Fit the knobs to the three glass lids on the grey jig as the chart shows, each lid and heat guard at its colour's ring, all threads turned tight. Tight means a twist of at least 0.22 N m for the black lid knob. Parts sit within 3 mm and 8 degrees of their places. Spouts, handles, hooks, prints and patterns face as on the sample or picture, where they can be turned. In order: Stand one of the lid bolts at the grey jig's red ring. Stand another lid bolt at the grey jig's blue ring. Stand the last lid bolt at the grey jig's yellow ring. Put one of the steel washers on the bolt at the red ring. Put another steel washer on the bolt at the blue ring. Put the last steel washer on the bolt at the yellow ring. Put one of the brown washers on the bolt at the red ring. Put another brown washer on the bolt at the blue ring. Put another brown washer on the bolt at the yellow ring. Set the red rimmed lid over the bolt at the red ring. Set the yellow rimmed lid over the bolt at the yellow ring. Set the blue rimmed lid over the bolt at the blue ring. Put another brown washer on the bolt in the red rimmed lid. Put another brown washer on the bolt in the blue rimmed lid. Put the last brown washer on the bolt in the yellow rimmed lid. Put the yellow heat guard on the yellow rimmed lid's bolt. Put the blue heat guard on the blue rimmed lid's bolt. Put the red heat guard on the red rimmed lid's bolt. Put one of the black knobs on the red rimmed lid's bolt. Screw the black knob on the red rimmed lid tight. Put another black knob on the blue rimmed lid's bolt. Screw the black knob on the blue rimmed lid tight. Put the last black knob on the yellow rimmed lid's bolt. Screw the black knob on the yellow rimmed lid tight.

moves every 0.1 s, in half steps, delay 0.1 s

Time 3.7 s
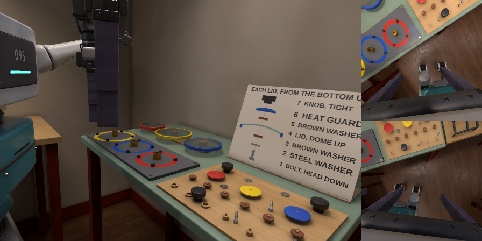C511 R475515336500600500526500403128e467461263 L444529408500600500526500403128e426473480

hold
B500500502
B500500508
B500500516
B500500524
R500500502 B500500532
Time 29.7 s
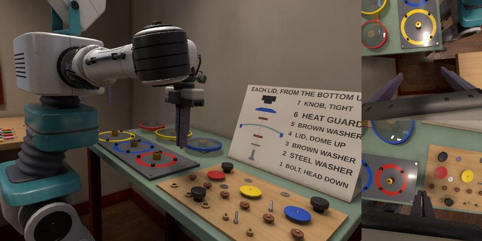C511 R502552423500600500563500422005e495494349 L388545565512599487427500432128e310496553

R439502594e578568628
R439504592e564540629
R443510584e545514618
R463526557e522508572
R480538529
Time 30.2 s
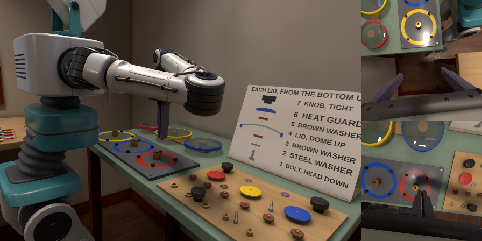C511 R485554449500600499563499422005e515509386 L388545565512599487427500432128e310496553

R491528509
R498510502
hold
hold
hold
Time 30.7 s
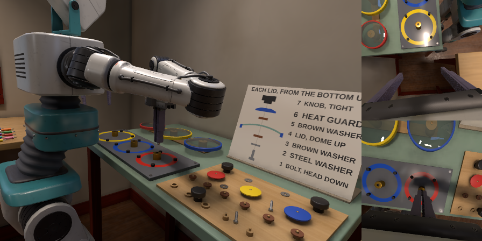C511 R483559451500600500563500422005e515511386 L388545565512598487427500432128e310496553

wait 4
R496518496
R492534493500498500500
R492536495
R496530498
R500522500
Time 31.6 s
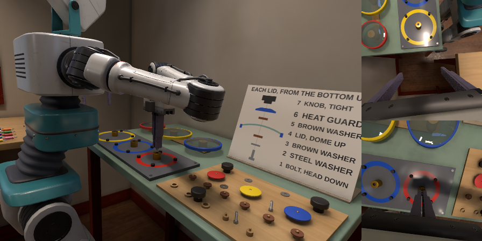C511 R482565450500600500564500423005e514513384 L388545565512598487427500432128e310496553

R502514500
hold
R500502500
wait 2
R500502500500500500519
hold
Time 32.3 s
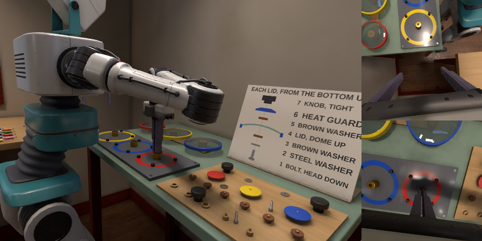C511 R482568450500600500564500423005e514514383 L388545565512598487427500432128e310496553

hold
hold
hold
hold
R500486500
R500464500
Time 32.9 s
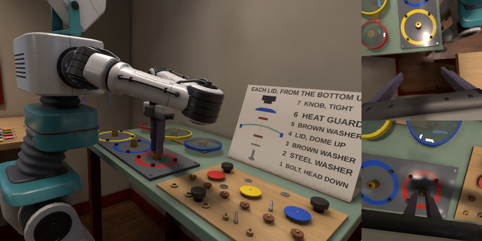C511 R482568450500600500563500423024e514514384 L388545565512598487427500432128e310496553

R509444493500502500500
R524428476500506500500
R546438455500512500500
R563470437500516500500
R576492424500518502500
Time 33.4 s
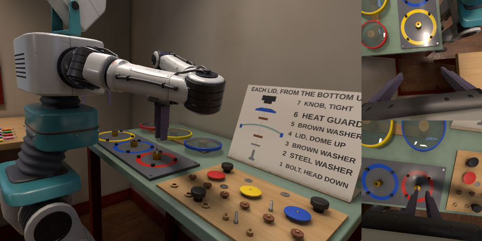C511 R489553443500600501558501419024e511505371 L388545565512598487427500432128e310496553

R578500422498518500500
R578500422498518500500
R578500422500518500500
R580500422500518498500
R578500422498518498500
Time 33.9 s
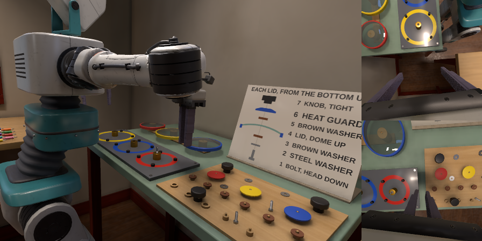C511 R508553424499600501545501411024e496496350 L388545565512598487427500432128e310496553

R578500422498520498500
R578502422500520498500e468484477
R578500424500518498500e479492486
R578500424498518500500e490496493
R578500422498520500500e496498498
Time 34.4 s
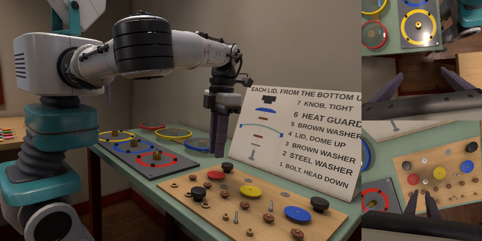C511 R530553403499600501529501404024e486490342 L388545565512598487427500432128e310496553

R578500422498520498500e500500500
R578500424498518498500e510504507
R580500426498518498500e517510511
R567516437498516498500
R543542459500510500500
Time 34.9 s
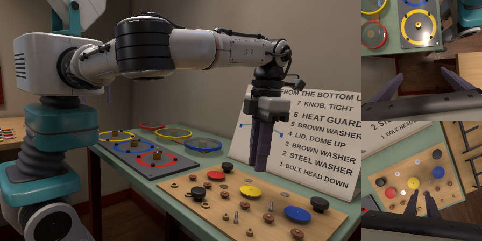C511 R552552381499600501511501401024e487490343 L388545565512598487427500432128e310496553

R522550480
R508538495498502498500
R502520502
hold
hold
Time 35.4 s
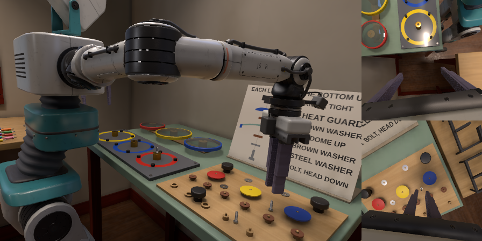C511 R558562375500600500506500400024e490492344 L388545565512598487427500432128e310496553

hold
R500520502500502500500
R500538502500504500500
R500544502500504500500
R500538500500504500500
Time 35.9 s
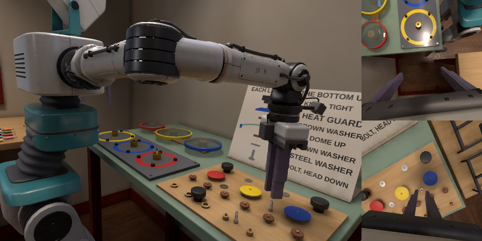C511 R558567376500600500504500400024e490492344 L388545565512598487427500432128e310496553

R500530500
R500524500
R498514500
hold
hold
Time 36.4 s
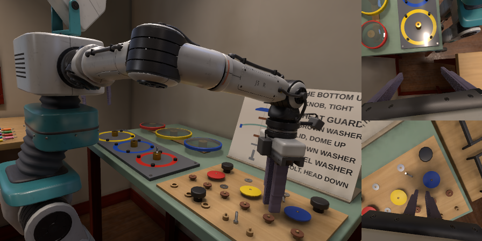C511 R558574376500600500502500400024e491492345 L388545565512598487427500432128e310496553

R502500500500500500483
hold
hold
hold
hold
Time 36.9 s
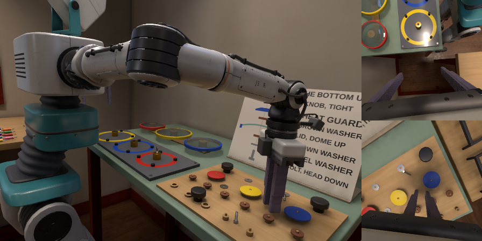C511 R558574376500600500502500400007e491492345 L388545565512598487427500432128e310496553

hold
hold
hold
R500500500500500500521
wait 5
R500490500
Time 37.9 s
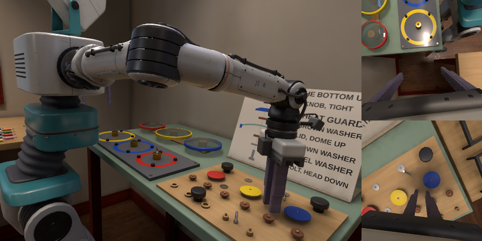C511 R558574376500600500502500400024e491492345 L388545565512598487427500432128e310496553

R500470500
R500442500
R498418500
R502418502502494496500
R510442505507482490500
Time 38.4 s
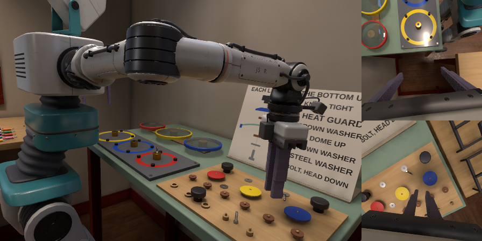C511 R558560376500600500503500400024e489491344 L388545565512599487427500432128e310496553

R513466507509472489500
R515482511509470487500
R515492513511470487500
R513498509511470487500
R513500509509470485500
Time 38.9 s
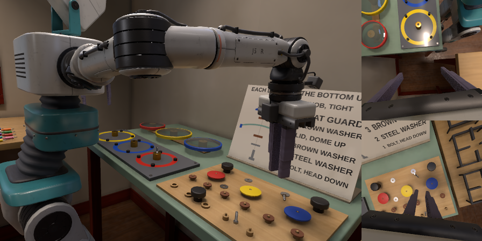C511 R561553378510599509526506404024e486489341 L388545565512598487427500432128e310496553

R513500511509470485500
R513498511511470487500
R513498511511470487500e490506493
R513498511509470485500e490506493
R513498511509470485500e490508493
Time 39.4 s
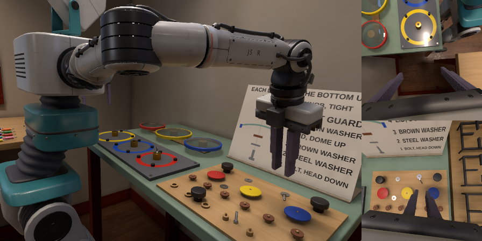C511 R565552381518596523554510416024e482489339 L388545565512598487427500432128e310496553

R513500511509470485500e494504496
R513502511511470487500
R511502511511470487500
R511504511509470485500
R509506511509470485500
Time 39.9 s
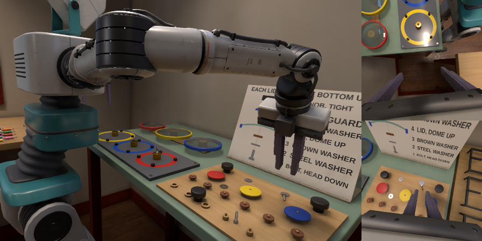C511 R568552384522590538576508436024e481490338 L388545565512598487427500432128e310496553

R509510511509470487500
R511520511509472487500
R509532511509474487500
R506540506507480490500
R502542502
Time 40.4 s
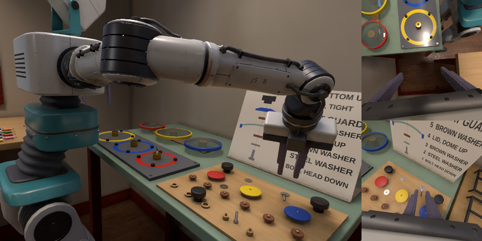C511 R571558387521583552592501461024e483493340 L388545565512598487427500432128e310496553

R500534500
R500516500
R500504500
hold
hold
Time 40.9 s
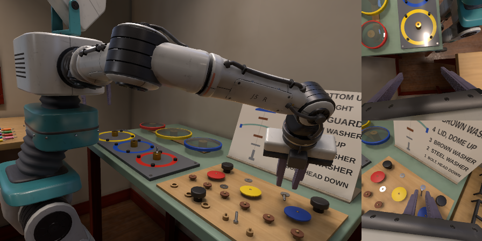C511 R571564387521582553593500463024e484493340 L388545565512598487427500432128e310496553

hold
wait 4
R504518504500498500500
R505536508500496500500
R505540510
R505532508
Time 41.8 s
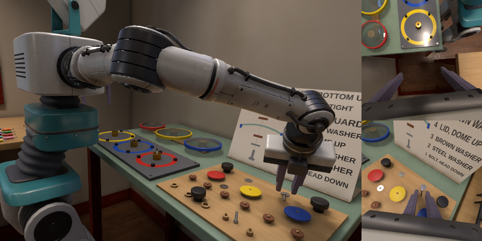C511 R572569388520582554594501465024e486494341 L388545565512598487427500432128e310496553

R503524508
R504518506
R502510504
hold
hold
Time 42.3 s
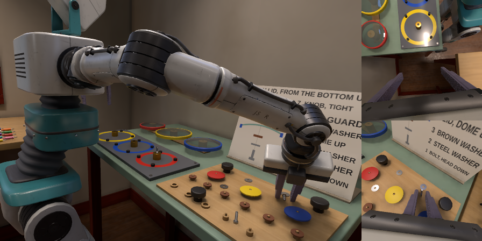C511 R573574390520582554594500465024e488495343 L388545565512598487427500432128e310496553

R500500500500498500482
hold
R500500500500500500500
hold
hold
hold
